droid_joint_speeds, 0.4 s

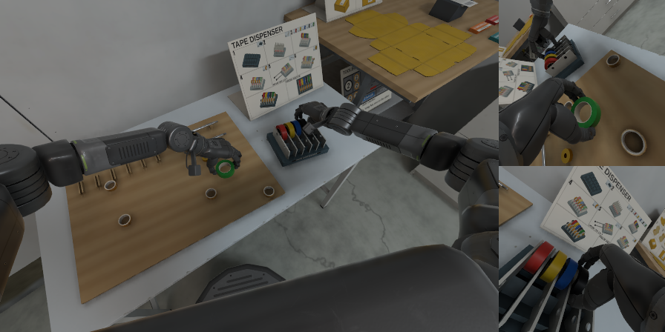R joints 49 54 -72 79 35 -22 42, 586 -344 74, 26 3 -97, 95 15 26, 59, tips 15 9 124, 24 83 125, 6 82 126, -10 43 56, -22 42 51. L joints 73 20 -104 76 101 -32 -36, 468 -28 63, 0 -3 -100, -17 99 -3, 56, tips 15 -11 124, 24 -82 125, 6 -81 125, -9 -41 57, -21 -40 51. Torso joints 349. Base. Head -13 56. Camera 66 -18 678, 53 -12 -84, -22 -97 0

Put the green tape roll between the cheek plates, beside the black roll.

[0.08, 0.06, -0.03, 0.09, 0.11, -0.06, -0.05, 0.22, 0.000, -0.022, 0.000, 0.000, 0.018, 0.000, 0.000, 0.020, 0.000, 0.000, -0.002, 0.014, 0.000, -0.002, 0.010, -0.55, 0.27, 0.83, 0.18, 0.63, 0.10, -0.96, 0.57, 0.000, 0.000, 0.000, 0.000, 0.000, 0.000, 0.000, 0.000, 0.000, 0.000, -0.003, -0.002, 0.000, 0.000, 0.000, 0.000, 0.000, 0.000, 0.000, 0.00, 0.00]
